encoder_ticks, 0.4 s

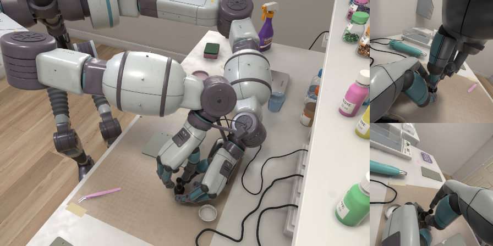R joints 131 -18 -104 49 -99 113 -39, 797 242 73, -1 -3 -100, 19 -98 2, 12, tips 21 35 153, 23 81 155, 9 54 92. L joints -59 120 77 85 151 -40 -17, 803 248 22, -29 -70 -65, -93 38 0, 12, tips 21 -35 153, 24 -78 155, 9 -56 79. Torso joints 276. Camera 1212 105 700, -67 25 -69, 35 94 0
3536,1839,869,2601,919,3334,1605,12,21,35,153,23,81,155,9,54,92,1372,3417,2928,3010,3761,1591,1850,12,21,-35,153,24,-78,155,9,-56,79,276

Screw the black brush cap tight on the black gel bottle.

3514,2009,947,2928,665,3143,1215,12,21,35,153,23,81,155,9,54,93,1371,3417,2928,3009,3761,1591,1850,0,25,-63,144,28,-50,144,9,-56,79,276
